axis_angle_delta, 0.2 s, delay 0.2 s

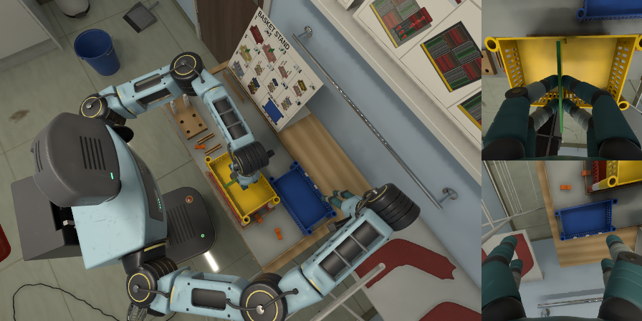R 574 -288 369, 0 0 -100, 0 100 0, 112, tips 19 -66 131, 19 66 131, -19 66 131, -19 -66 131. L 388 -55 261, -1 8 -100, 14 -99 -8, 0, tips 18 5 130, 19 -9 131, -19 -8 131, -19 6 130. Base. Camera 271 -231 1066, 16 27 -95, 92 -39 4

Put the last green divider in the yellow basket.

right position: 0.0 0.0 0.0; rotation: -0.95 0.32 -0.03 0.1; thumb: 0.0 0.0 0.0; index: 0.0 0.0 0.0; middle: 0.0 0.0 0.0
left position: 0.0 0.0 -0.6; rotation: -0.94 -0.35 -0.02 2.9; thumb: 0.0 -1.3 -0.7; index: 0.0 2.0 -1.0; middle: 0.0 1.9 -0.9; ring: 0.0 -1.6 -0.9
base: 0.0 0.0 0.0
